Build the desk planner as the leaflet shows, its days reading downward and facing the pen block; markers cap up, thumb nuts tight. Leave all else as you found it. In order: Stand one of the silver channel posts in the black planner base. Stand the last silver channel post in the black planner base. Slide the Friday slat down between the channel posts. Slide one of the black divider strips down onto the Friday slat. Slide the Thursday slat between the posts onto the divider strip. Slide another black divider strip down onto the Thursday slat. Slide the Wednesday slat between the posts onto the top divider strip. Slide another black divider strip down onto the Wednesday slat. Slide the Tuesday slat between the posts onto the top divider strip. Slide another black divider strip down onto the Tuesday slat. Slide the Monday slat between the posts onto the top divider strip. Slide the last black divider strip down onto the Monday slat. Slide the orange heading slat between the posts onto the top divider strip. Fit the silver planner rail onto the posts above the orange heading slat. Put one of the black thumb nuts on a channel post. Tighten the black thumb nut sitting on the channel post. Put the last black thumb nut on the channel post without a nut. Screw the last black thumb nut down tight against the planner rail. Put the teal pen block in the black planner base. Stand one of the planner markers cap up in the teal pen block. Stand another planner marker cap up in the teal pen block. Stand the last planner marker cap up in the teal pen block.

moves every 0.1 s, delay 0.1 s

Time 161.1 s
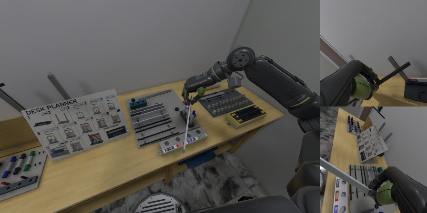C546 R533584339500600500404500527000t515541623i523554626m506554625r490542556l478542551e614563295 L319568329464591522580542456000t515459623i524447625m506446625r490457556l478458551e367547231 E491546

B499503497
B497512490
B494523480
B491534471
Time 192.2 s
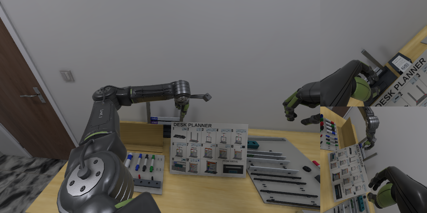C532 R600550315521595521443495582011t515534624i523560626m506560625r490540566l478539559e602544224 L534591377502600506471506404012t515467624i524440625m506440626r490460566l479461560e447554350 E556532

L532499444499511501500
L532498444499511500500
L532499445499510500500
L533499445499510501500
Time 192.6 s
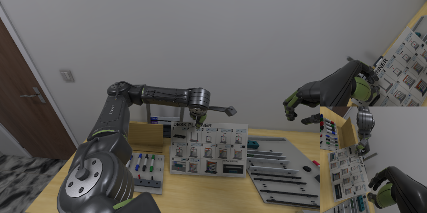C532 R600550315521595521443495582011t515534624i523560626m506560625r490540566l478539559e602543224 L548591354502600505456505410012t515467624i524440625m506440626r490460566l479461560e461550353 E556532

L533499444498511501500
L532499444498511501500e550493496
L532499444499511500500e551491492
L532500445499510500500e553491487
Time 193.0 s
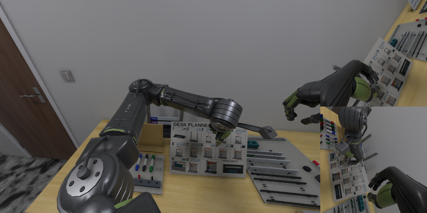C532 R599550315521596521443495582011t515534624i523560626m506560625r490540566l478539559e602543224 L563591330501600502442503418012t515467624i524440625m506440626r490460566l479461560e482547353 E556532

L532502445499510500500
L531508446499510500500
L530517447499510501500
L528528452499510501500e545513477
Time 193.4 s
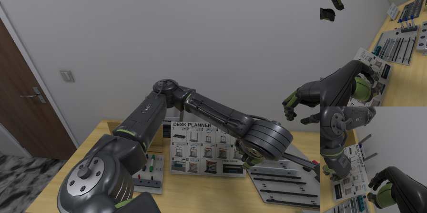C532 R599550315521595521443495582011t515534624i523560626m506560625r490540566l478539559e602543224 L576594306501600501430501428012t515467624i524440625m506440626r490460566l479461560e505545346 E556532

L524537458499509500500e537518479
L520546464500507499500e531526481
L515552471500505499500e526532482
L512556477500504500500e519534484
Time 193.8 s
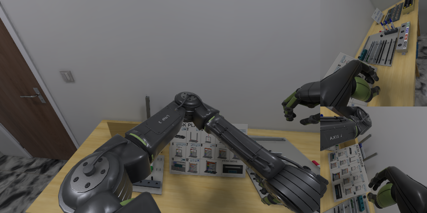C532 R599550315521595521443495582011t515534624i523560626m506560625r490540566l478539559e602543224 L587613289500600501422500437012t515467624i524440625m506440626r490460566l479461560e522553337 E556532

L510559481499504500500e515535484
L508556484499503499500e511534485
L507551486500503499500e509533484
L505542488e507526486
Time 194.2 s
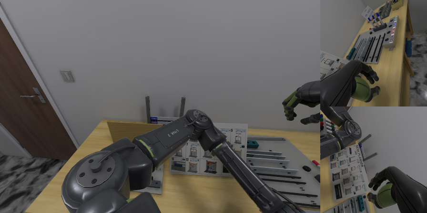C532 R599550315521595521443495582011t515534624i523560626m506560625r490540566l478539559e602543224 L591637281499600500419499441012t515467624i524440625m506440626r490460566l479461560e530567329 E556532

L504529492500502500500
L502516496
L500506498
hold
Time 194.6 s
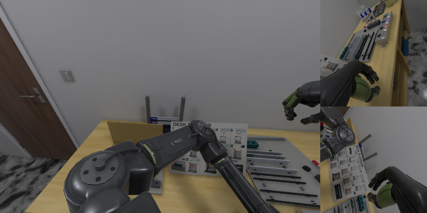C532 R599550315521595521443495582011t515534624i523560626m506560625r490540566l478539559e601543224 L593649278499600500418499443012t515467624i524440625m506440626r490460566l479461560e532575324 E556532

hold
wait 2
L499500500
L499500501
hold
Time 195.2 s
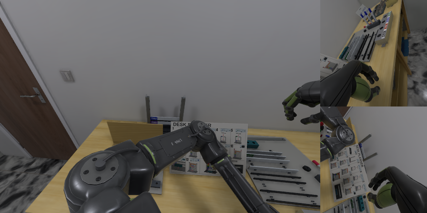C532 R599550315521595521443495582011t515534624i523560626m506560625r490540566l478539559e601543224 L593649278499600500418499443012t515467624i524440625m506440626r490460566l479461560e532576324 E556532

hold
hold
B502497504
B509489514
B519477529
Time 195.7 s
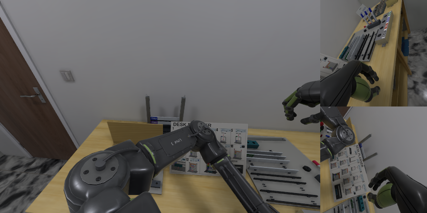C532 R599550315521595521443495582011t515534624i523560626m506560625r490540566l478539559e602543224 L593649278499600500418499443012t515467624i524440625m506440626r490460566l479461560e532576324 E556532

B528467542
B534460551
B537457554
B537457554
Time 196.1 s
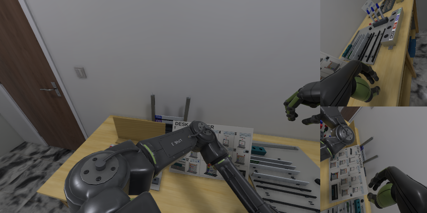C532 R600550315521595521443495582011t515534624i523560626m506560625r490540566l478539559e603543224 L594649278499600500418499443012t515467624i524440625m506440626r490460566l479461560e533576324 E556532

B534461550
B526470540
B517480527
B508491512
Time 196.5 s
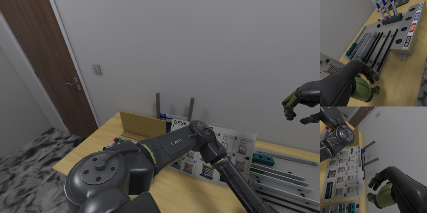C531 R599550316521596521443494582011t515534624i523560626m506560625r490540566l478539559e599543225 L592649279499600500418499443012t515467624i524440625m506440626r490460566l479461560e530576325 E556532

B504492509
B506483517
B512469532
B518458544
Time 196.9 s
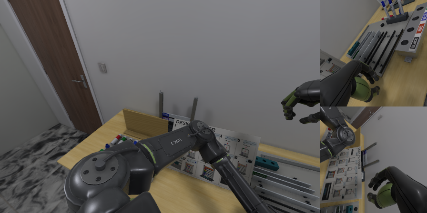C532 R599549315522595521442496582011t515534624i523560626m506560625r490540566l478539559e604543223 L594648278500600500418500443012t515467624i524440625m506440626r490460566l479461560e534576323 E556532

B523450552
B524447554
B523449553
B520456547
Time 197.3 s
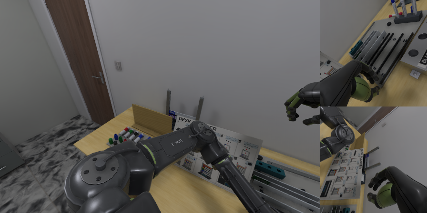C531 R600550315521596521443494582011t515534624i523560626m506560625r490540566l478539559e601543225 L594649278499600500418499443012t515467624i524440625m506440626r490460566l479461560e532576325 E556532

B516465538
B510477525
B504489512
B501493508
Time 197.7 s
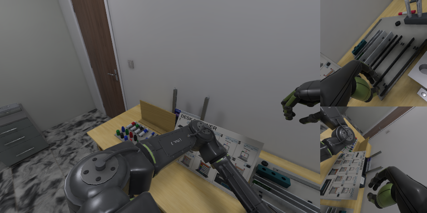C531 R598550316521596521442495582011t515534624i523560626m506560625r490540566l478539559e600543226 L592649279499600500418499443012t515467624i524440625m506440626r490460566l479461560e530576326 E556532

B501484516
B503469530
B505457541
B507450548
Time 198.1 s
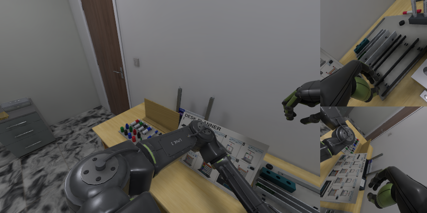C532 R599549315522595520442496582011t515534624i523560626m506560625r490540566l478539559e604543222 L594649277500600499418500443012t515467624i524440625m506440626r490460566l479461560e534576322 E556532

B507446552
B507447552
B506453548
B505461540
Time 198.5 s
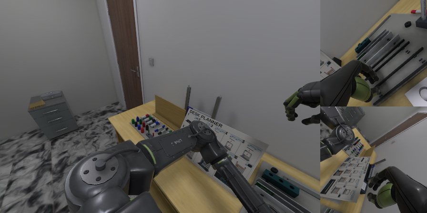C531 R599550316521596521443494582011t515534624i523560626m506560625r490540566l479539559e601543226 L593649279499600500418499443012t515467624i524440625m506440626r490460566l479461560e531576326 E556532

B504472528
B502485515
hold
hold
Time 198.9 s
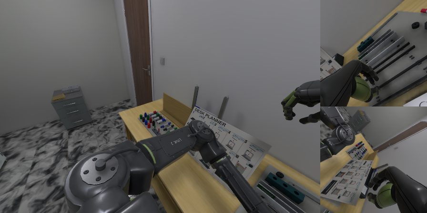C531 R599550316521595521443495582011t515534624i523560626m506560625r490540566l478539559e600543226 L593649279499600500418499443012t515467624i524440625m506440626r490460566l479461560e530576326 E556532

hold
hold
hold
hold
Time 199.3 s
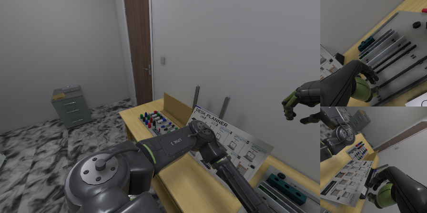C532 R599550315521595521443495582011t515534624i523560626m506560625r490540566l478539559e602543224 L594649278499600500418499443012t515467624i524440625m506440626r490460566l479461560e532576324 E556532

hold
hold
hold
E498500
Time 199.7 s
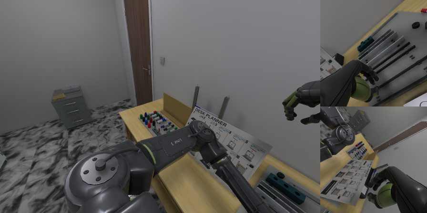C532 R599550315521595521443495582011t515534624i523560626m506560625r490540566l478539559e601543224 L593649278499600500418499443012t515467624i524440625m506440626r490460566l479461560e532576325 E556532

R499499499 E484503
E459508
E427515
E395522
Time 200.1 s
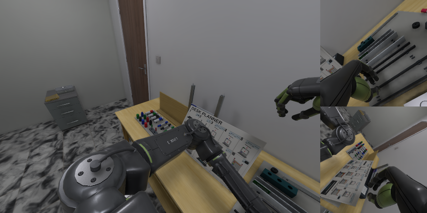C532 R594549321520595522438495578011t515534624i523560626m506560625r490540566l479539559e602543231 L590649284499600500421499438012t515467624i524440625m506440626r490460566l479461560e526576326 E552532

E370527
E355530
E349531
E355530
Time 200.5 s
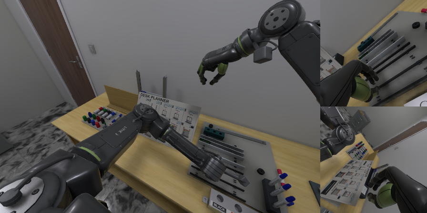C538 R536547356507595529408495538011t515534624i523560626m506560625r490540566l478539559e587540281 L551646322499600500461499408012t515467624i524440625m506440626r490460566l479461560e475573327 E523538

E371527
E398521
E432514
hold
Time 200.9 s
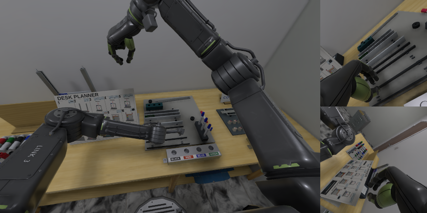C545 R460545356489595528402495481011t515534624i523560626m506560625r490540566l478539559e545538321 L492644336500600499518499402012t515467624i524440625m506440626r490460566l479461560e425571298 E490545

hold
hold
hold
hold
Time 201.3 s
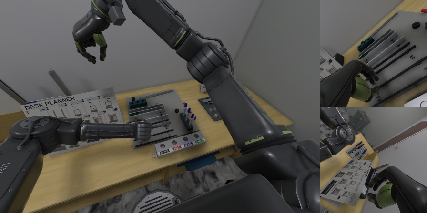C547 R445544351486595526405495469011t515534624i523560626m506560625r490540566l479539559e533537326 L479643334500600499530499405012t515467624i524440625m506440626r490460566l479461560e417570289 E483547

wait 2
L508499502
L517498506
L528498510
L533498513501501500500
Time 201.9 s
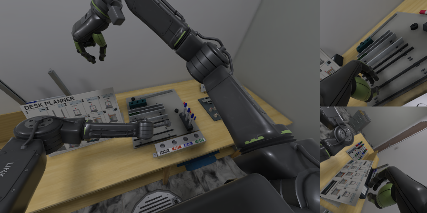C547 R445544351486595526405495469011t515534624i523560626m506560625r490540566l478539559e533537327 L482643336500600499530499405012t515467624i524440625m506440626r490460566l479461560e420571290 E483547

L529498511
L521498508e519511501
L511499503e510511499
hold
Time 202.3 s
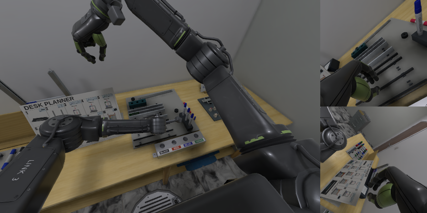C547 R445544351486595526405495469011t515534624i523560626m506560625r490540566l478539559e532537326 L494643341500600500530500404012t515467624i524440625m506440626r490460566l479461560e431574292 E483547

hold
hold
L499508500500500499500e499511496
L498517501e499522492
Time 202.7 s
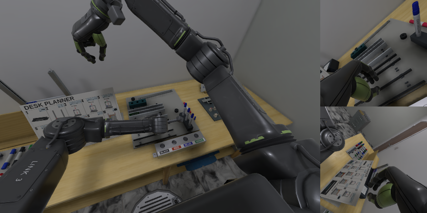C547 R445544351486595526405495469011t515534624i523560626m506560625r490540566l478539559e533537326 L495643341500600500530500404012t515467624i524440625m506440626r490460566l479461560e432575292 E483547

L498522500500500499500e500527489
L498523499e502526489
L499519499e503520491
L500513499e503515493
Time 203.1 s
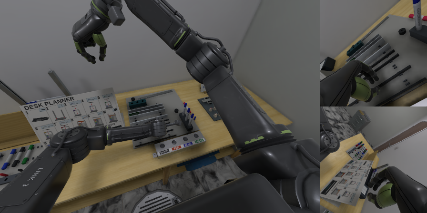C547 R445544351486595526405495469011t515534624i523560626m506560625r490540566l478539559e533537326 L494652342501600499529499404012t515467624i524440625m506440626r490460566l479461560e432586288 E483547

L501506499
hold
hold
hold
